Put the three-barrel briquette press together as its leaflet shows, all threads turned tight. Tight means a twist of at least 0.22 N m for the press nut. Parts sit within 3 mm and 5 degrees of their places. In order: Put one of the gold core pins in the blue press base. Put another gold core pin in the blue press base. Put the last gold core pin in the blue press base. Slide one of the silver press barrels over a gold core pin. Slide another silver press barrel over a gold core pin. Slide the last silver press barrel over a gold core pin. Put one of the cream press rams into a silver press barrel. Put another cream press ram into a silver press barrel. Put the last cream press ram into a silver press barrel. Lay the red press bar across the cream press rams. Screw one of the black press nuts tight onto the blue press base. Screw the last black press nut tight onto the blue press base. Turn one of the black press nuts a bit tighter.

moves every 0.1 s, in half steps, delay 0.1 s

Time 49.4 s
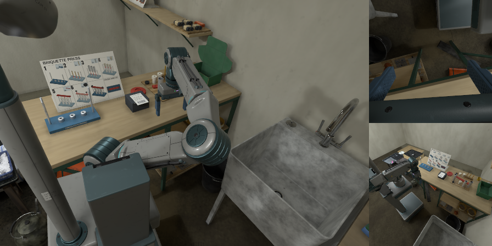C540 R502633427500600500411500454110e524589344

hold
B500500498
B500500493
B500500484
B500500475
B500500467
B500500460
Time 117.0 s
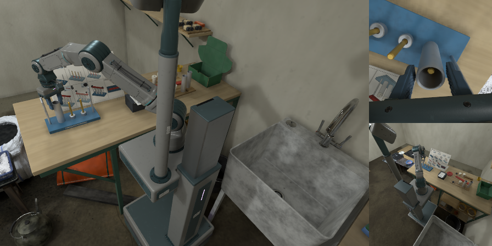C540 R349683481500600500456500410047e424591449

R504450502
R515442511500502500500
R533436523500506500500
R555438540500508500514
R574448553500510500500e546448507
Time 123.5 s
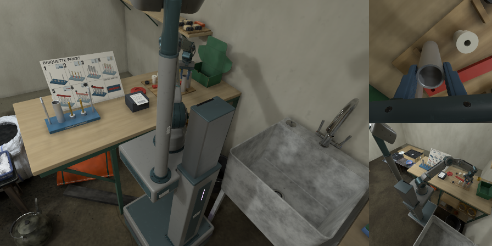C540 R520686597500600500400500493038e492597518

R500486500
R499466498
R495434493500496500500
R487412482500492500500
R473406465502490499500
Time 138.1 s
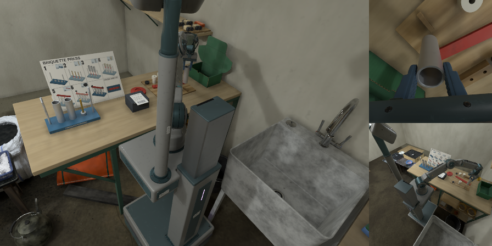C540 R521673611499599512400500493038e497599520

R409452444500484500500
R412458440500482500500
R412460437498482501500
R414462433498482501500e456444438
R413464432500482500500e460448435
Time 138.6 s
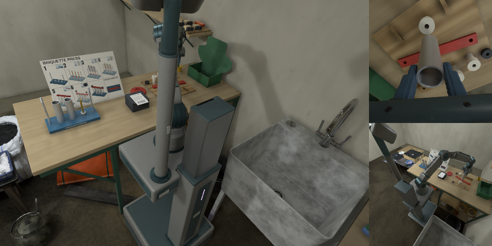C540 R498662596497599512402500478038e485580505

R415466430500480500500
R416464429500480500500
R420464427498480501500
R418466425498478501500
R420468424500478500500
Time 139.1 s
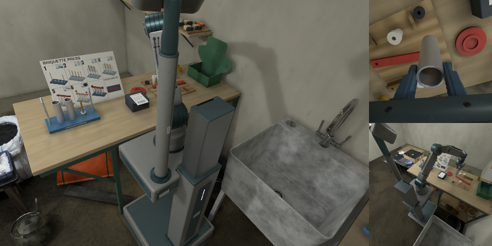C540 R476653578495599512408500462038e477567487

R420468424500478500500
R420468424499478498500
R420468424497478500500
R421468421498478501500
R422468420501478502500
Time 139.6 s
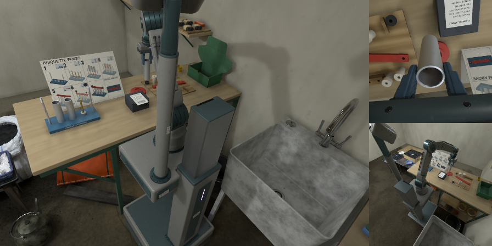C540 R455646558493599510417500444038e477559471

R423468422500476500500
R422468423500476500500
R420470424498478501500
R419470422498478501500
R417470424500478500500
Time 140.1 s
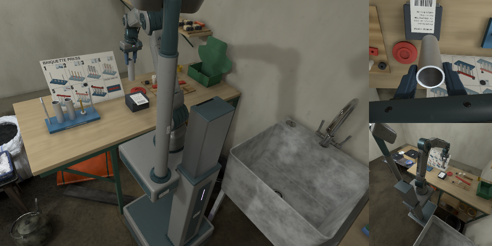C540 R435638538491599508430500428038e480554458

R417472426500478500500
R415472428500480500500
R415474430498480501500
R410476431498480501500
R408480435500480500500e465508488
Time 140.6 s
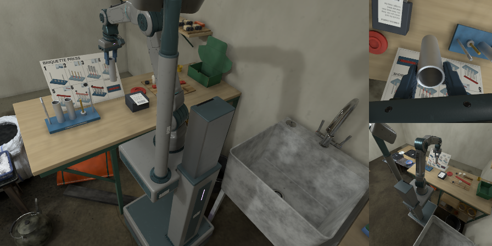C540 R413631518490599506445500416038e478553453

R404486440500480500500
R401496442500482500500
R402510454500484500500
R405526462500484500500
R417548475498486501500
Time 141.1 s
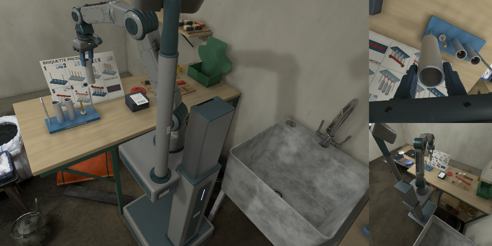C540 R388629503489599504460500408038e466557451

R432566484500486503500
R459574494501488502500
R479574498500490500500
R493558500500494500500
R500538503
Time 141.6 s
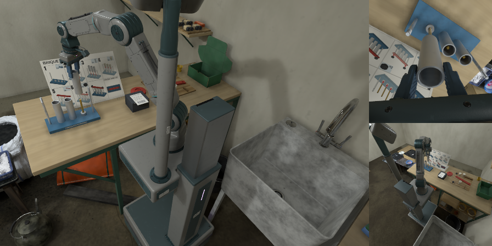C540 R373646499489599503471499404038e453564455

R503514500
hold
hold
hold
R500512500
R499530498
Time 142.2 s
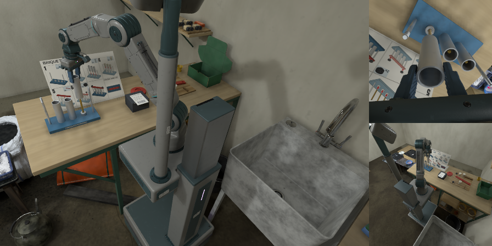C540 R373651499488599503472499404038e452565455

R499554498
R500568497
R502572499
R503568500
R501554502e478518503
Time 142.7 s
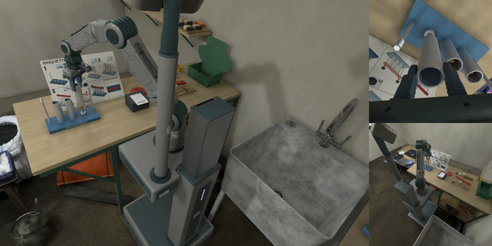C540 R373666499488599503472499404038e448569457

R502540499
R500524497
R502518499
R501512502
R501512502
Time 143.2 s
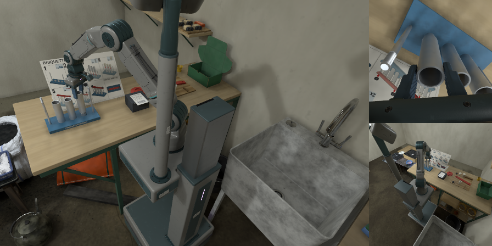C540 R373676499488599503472499404038e444572458

R500512500
R502512499
R502514499
R502516499
R500516500
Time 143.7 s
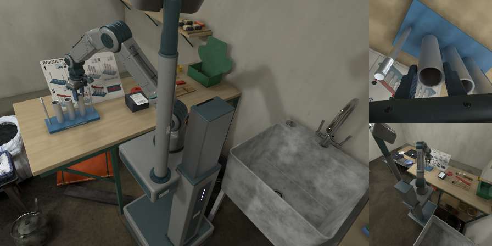C540 R373680499488599503472499404038e442574459

R500510500
hold
hold
R500502500500500500510
R500502500500500500508
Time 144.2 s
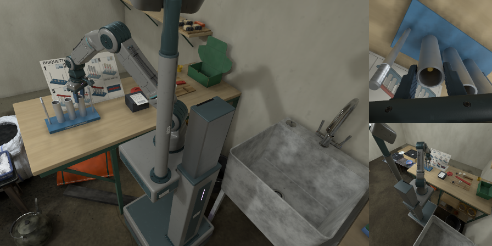C540 R373682499488599503472500404038e441574459

hold
hold
R501492502
R501478502
R500462503
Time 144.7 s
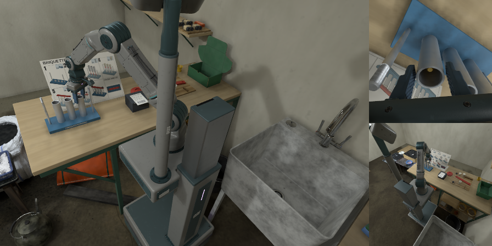C540 R373682499488599503472500404046e442574459

R496450505
R498448526500502500500
R504450558500508500500
R518458585500512500516
R537474598499514498500
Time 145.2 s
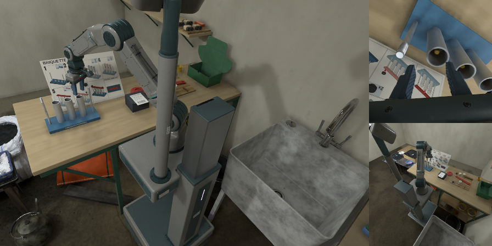C540 R373671504488599503470500405046e445572460

R554488599500516500500
R565496596500518500500
R570502593500520500500
R573506590500520500500
R576510588500522500500
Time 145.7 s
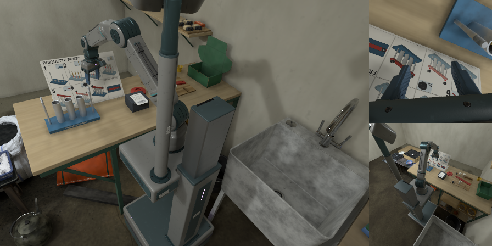C540 R386667529489599505456499410062e449573470

R580512586500522500500e516508533
R578514584500522500500
R577516583500522500500
R580516583500522500500
R581518585502522499500
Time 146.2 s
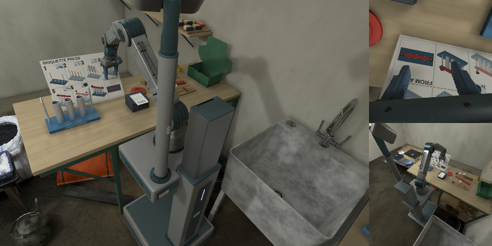C540 R406670551490599506439499421062e454575480

R580520583502524499500
R579520581501524502500
R579520581501522502500
R580520583500522500500
R579522581500522500500
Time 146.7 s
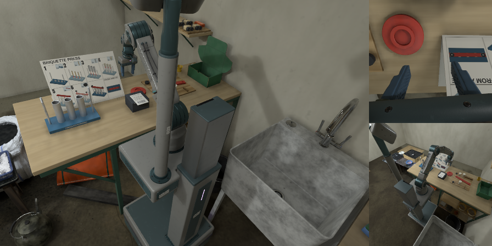C540 R427675573491599509424499435062e459581493

R579524581500520500500
R579524581502520499500
R576526584502520499500
R574528585500518500500
R574530585500516500500
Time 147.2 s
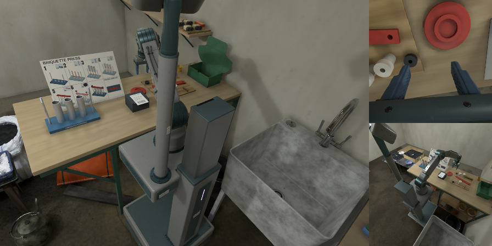C540 R447681595494599510413500450062e466593508

R569530581501514502500
R558530572503512500500
R542530553502510499500
R523528530500506500500
R509520513
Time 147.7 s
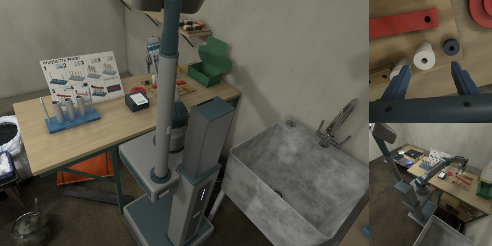C540 R463689614495599511408500461062e476613522

hold
hold
hold
hold
R499510498
